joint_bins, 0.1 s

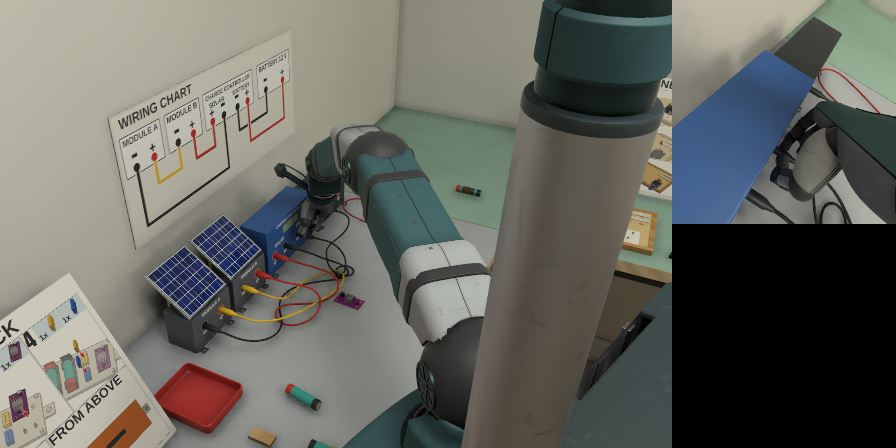R joints 30 73 49 36 46, 712 -336 37, 14 42 -90, 35 -87 -35, 0, tips 16 35 106, 19 55 109, 6 45 63. Torso joints 686. Base. Camera -156 405 811, 60 -58 -54, -70 -72 0

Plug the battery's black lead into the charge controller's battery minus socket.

128 126 130 128 128 16 128 125 128 128 132 128 128 128 129 128 128 128 128
